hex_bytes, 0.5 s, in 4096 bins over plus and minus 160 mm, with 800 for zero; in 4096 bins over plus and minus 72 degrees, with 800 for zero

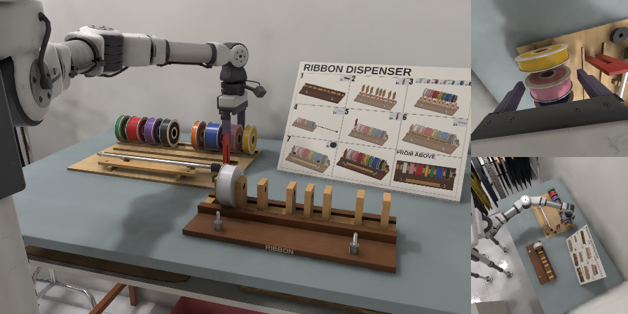R -8 321 1092, 0 100 0, -34 0 -94, 104. Base. Camera 383, -1 33 94, 100 2 0

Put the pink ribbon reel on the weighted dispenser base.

80180089F8008008004A1800800800
